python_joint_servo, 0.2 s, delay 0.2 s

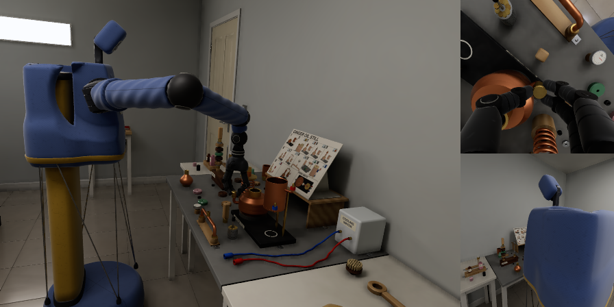R joints 107 63 -120 111 -74 2 7, 669 -457 137, 1 0 -100, -64 77 0, 14, tips 0 -18 175, 15 20 177, -15 17 177. Torso joints 722. Base. Camera 150 -1736 656, 34 91 -23, 94 -33 7
arm.servo_j([1.875, 1.093, -2.088, 1.942, -1.289, 0.031, 0.129])
arm.gripper.move(0.014)
arm.move_thumb(0.000, -0.018, 0.175)
arm.move_index(0.015, 0.020, 0.177)
arm.move_middle(-0.015, 0.017, 0.177)
torso.move(0.722)
base.move(0.000, 0.000, 0.000)

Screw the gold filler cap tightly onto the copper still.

arm.servo_j([1.851, 1.103, -2.050, 1.944, -1.312, 0.031, 0.913])
arm.gripper.move(0.000)
arm.move_thumb(0.000, 0.016, 0.156)
arm.move_index(0.015, -0.009, 0.164)
arm.move_middle(-0.015, -0.007, 0.166)
base.move(0.000, 0.000, 0.001)
